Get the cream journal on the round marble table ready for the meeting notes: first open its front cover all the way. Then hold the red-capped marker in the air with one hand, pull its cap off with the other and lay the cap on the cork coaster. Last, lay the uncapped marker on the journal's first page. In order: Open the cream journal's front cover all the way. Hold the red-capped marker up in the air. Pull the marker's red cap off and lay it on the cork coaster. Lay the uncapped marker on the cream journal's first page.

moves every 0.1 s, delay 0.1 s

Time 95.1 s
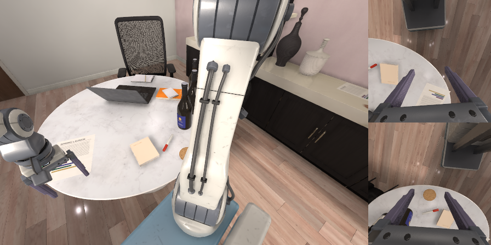C543 R532620356500600500433500425080e516506305 L414615302500600500433500425080e437510246

hold
R497502501 L500500500500501500500
R493504504499501501500 L500500500501503500500
R481511510497502503500 L499500499503507499500
R467520518495503506460 L498499498506513499500
R454528526493504508460 L498499498508519499500
R445534530492504510472 L498499497510523499500
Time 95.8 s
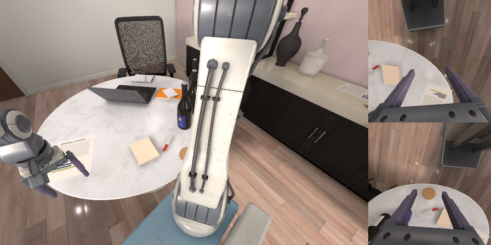C543 R526623360497600497432496427041e516508313 L414615301501600503428503431080e437509244

R440537533491505511500 L498499498510525498500
R438538533491505511500 L497499497511525498500
R436539533491506511500 L497500497511525498500
R436539534491506511500 L497499497511525498500
R436540533491506511500 L497499497511526498500
